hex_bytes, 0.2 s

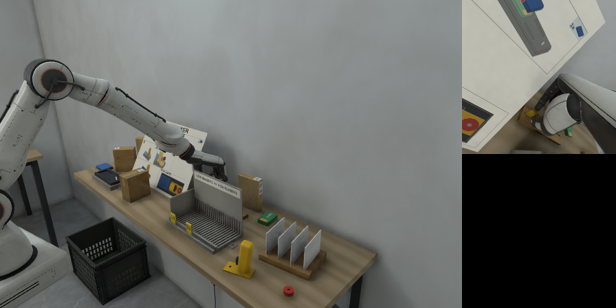R -85 588 1171, 18 98 -12, 79 -7 61, 4, tips 21 48 177, 22 85 178, 9 62 106, -14 57 94, -30 55 85. Base. Camera 643, -1 35 94, 100 3 0

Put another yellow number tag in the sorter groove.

8087FB834800800800F87800800800800800800800800800800800800800800800800800800
